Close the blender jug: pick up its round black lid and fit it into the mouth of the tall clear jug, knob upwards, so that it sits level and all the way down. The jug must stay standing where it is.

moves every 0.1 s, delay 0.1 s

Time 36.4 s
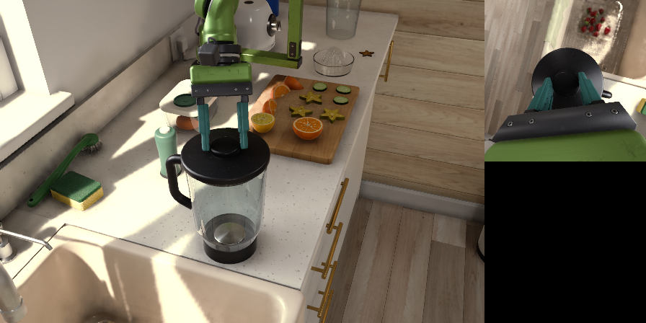C537 R487619413503587450400500493050e486576519

R500516500503501500540
R501514500503501499537
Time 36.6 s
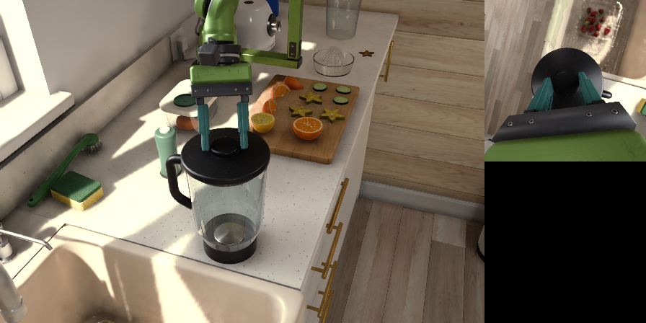C537 R487619413503587450400499493057e486576519

R503512500
R501509500
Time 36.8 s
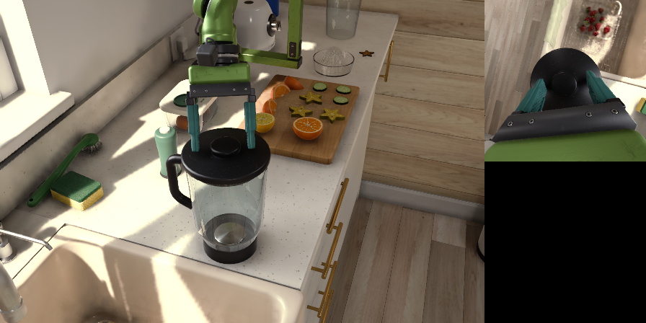C537 R487619413503587451400500494086e486576519

R499501502502500500500
R499492505502500500500
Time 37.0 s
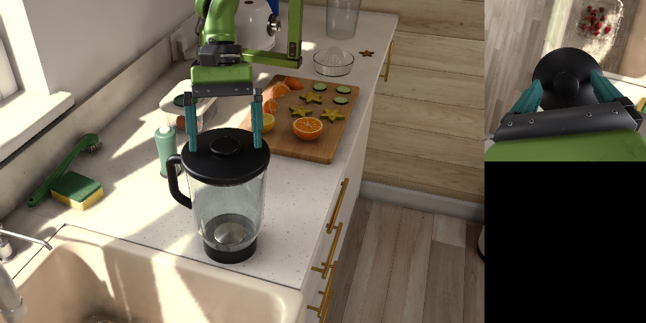C537 R487619413503587451400500494093e486577518

R499478511502500500500
R498468518
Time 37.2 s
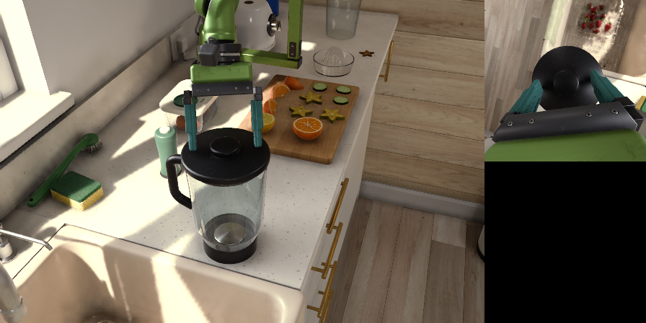C537 R487618414503588453400500494094e486577518

R499468526501500500500
R500473531502500500500
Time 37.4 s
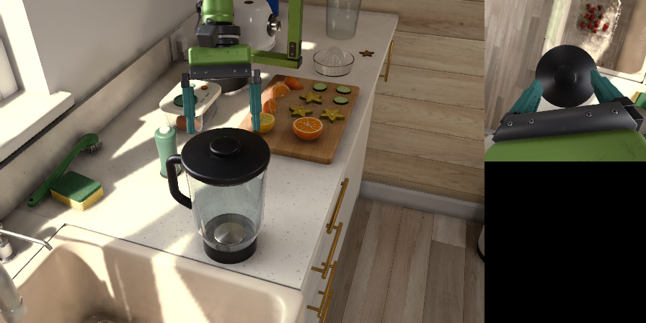C537 R487611418503588453400500494094e486573521

R500481528
R499489522
